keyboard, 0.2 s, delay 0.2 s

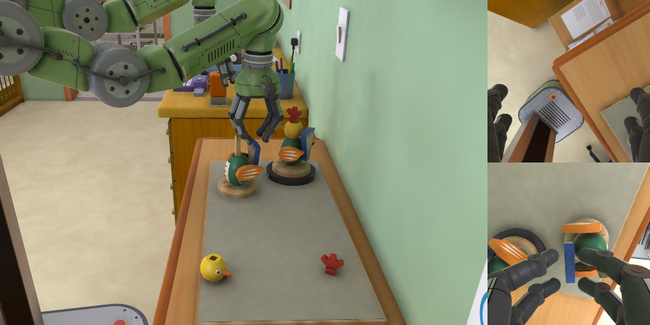R 27 352 879, -2 100 1, -95 -2 -32, 20, tips 18 -18 146, 18 18 146, -18 18 146, -18 -18 146. L -100 298 1167, 0 100 0, 85 0 -53, 126, tips 18 74 147, 18 -74 147, -18 -74 147, -18 74 147. Base. Camera 492, 0 43 90, 100 -1 0

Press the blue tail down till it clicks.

R> a1 w1 l1 x9 thumb 0 2 0 index 0 -3 0 middle 0 -2 0 ring 0 2 0
